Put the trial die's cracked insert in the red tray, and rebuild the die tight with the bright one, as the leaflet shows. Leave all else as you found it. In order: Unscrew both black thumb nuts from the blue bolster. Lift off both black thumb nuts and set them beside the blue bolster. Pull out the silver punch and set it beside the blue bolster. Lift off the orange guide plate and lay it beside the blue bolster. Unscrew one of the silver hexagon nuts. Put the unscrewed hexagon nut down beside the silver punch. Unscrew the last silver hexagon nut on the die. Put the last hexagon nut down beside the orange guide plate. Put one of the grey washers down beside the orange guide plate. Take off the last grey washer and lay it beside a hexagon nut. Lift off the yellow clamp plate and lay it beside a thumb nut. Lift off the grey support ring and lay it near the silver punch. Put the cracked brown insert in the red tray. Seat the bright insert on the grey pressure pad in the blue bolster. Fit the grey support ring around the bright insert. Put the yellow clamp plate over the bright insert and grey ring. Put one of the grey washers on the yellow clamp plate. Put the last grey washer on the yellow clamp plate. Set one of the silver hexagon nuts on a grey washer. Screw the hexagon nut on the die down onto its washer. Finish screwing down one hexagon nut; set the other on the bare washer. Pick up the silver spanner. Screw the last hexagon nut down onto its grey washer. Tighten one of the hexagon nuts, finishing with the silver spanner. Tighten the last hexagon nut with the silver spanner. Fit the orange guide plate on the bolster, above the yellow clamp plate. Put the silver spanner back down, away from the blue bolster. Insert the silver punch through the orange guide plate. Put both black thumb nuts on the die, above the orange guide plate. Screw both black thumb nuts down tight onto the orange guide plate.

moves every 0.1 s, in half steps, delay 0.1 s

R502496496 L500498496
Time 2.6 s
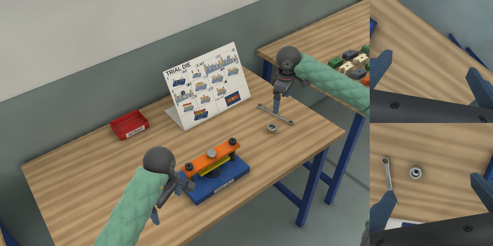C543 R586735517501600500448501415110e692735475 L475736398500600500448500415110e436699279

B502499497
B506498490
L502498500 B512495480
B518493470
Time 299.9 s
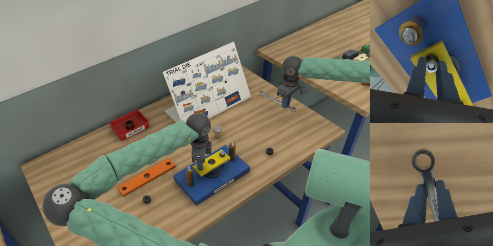C543 R604771555500600500427500432016e714701493 L501765464500600500517500599016e407704381

L500496498500608500500e498520508
L500496498500608500500
L500496498500608500500
L500496498500610500500e498520508
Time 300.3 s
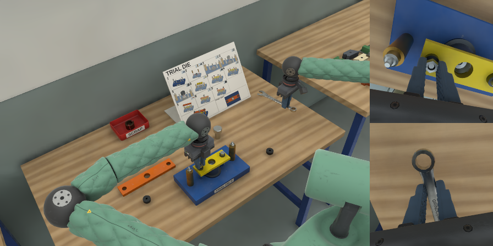C543 R604771555500600500427500432016e714701493 L501765464500600500582500557016e407708382

L500496498500608500500
L500496498500608500500
L500496498500610498500e500522508
L500496498500610498500
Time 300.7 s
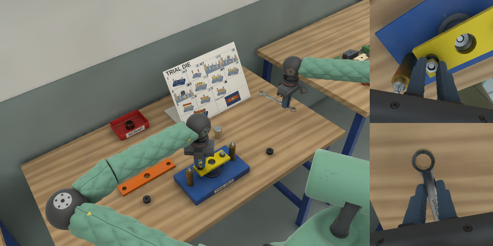C543 R604771555500600500427500432016e714701493 L501765464499600500597501477016e406712382

L500496498500608500500
L500496498500608500500e500518508
L500496498500608500500
L500496498500610500500
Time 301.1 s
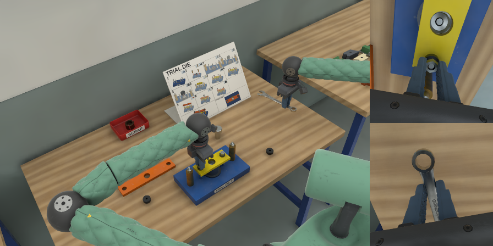C543 R604771555500600500427500432016e714701493 L501765464500600500549500413016e406715383

L500496498500610500500e500520508
L500496498500606500500
L500496498500608500500e502516508
L500496498500608500500
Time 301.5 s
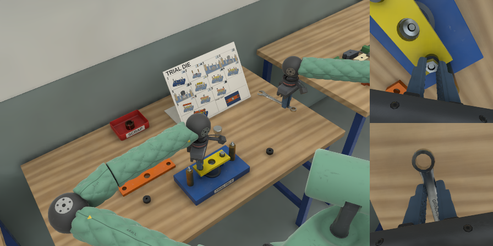C543 R604771555500600500427500432016e714700493 L501765464499600500468500405016e405719383

L500496496500608500500
L500496496500610500500e502516508
L500496496500610500500
L500496496500610500500
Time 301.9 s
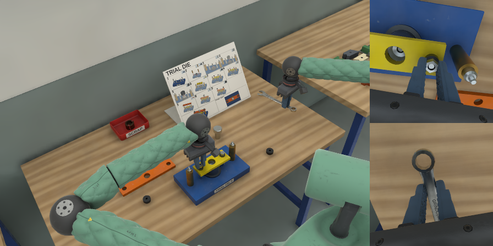C543 R604771555500600500427500432016e714701493 L501766464500600501409500460016e405722384

L500496496498608500500e504514510
L500496496498610500500
L500496498500582500500
L500496498500538500500
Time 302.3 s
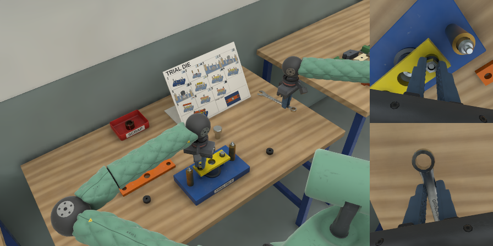C543 R604771555500600500427500432016e714701493 L501766464500600500409500541016e405724384

hold
hold
L500496496500500500511
hold
hold
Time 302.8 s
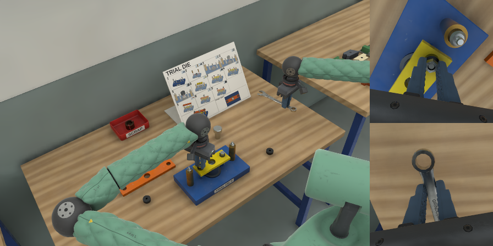C543 R604771555500600500427500432016e714701493 L501766464500600500417500556016e405725385

hold
L498498498500492500500
L498498498500454500500e502498504
L498498498500412500500
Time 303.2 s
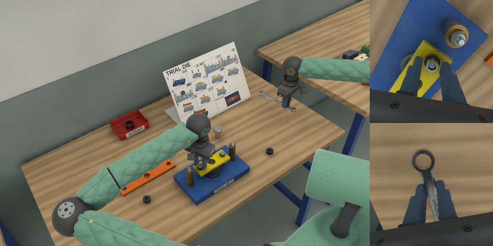C543 R604771555500600500427500432016e714701493 L501765464500600500416500554027e405725385

L500498498500394500500e500492502
L500498498502392500500
L500496496502392500500e500492500
L498498496500392498500
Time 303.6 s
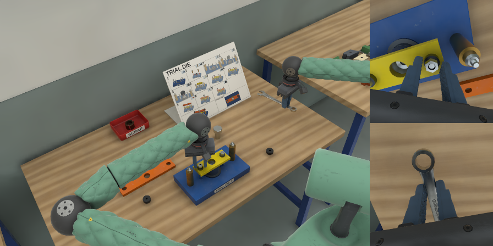C543 R604771555500600500427500432016e714700493 L501765465500600500401500483027e405723384

L498498498500392498500e504486502
L500498498500394500500
L500496498500392500500
L498496498500392500500e502490502
